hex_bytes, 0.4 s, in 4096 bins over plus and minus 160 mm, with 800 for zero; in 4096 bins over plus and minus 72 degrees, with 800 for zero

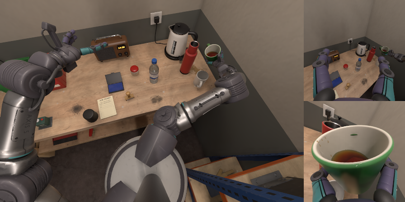R 343 555 536, -13 24 96, 85 -47 23, 70, tips 0 -40 95, 8 41 97, -8 41 97. L -171 246 292, 36 25 90, 93 0 -37, 83, tips 0 50 96, 8 -49 97, -8 -49 96. Camera 1646, 0 91 41, 100 0 0

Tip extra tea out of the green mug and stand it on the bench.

7E76396F793B88583D567800800800800800800800800800800800800800800800000800800800800800800800800800
